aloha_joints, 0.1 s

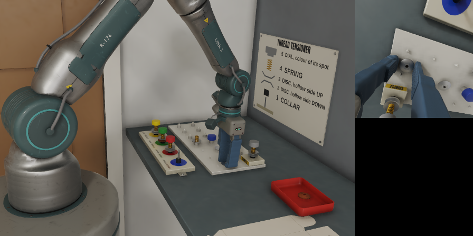R joints 35 37 106 6 36 10, 483 -295 22, 5 4 -100, 76 65 6, 34. Torso joints 124. Base. Camera -550 -507 517, 89 32 -33, 34 -94 2
[0.605, 0.653, 1.847, 0.102, 0.626, 0.174, 0.37, 0.124, 0.000, 0.000, 0.000]

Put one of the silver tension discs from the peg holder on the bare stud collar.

[0.632, 0.652, 1.859, 0.091, 0.620, 0.157, 0.37, 0.123, 0.000, 0.000, 0.000]
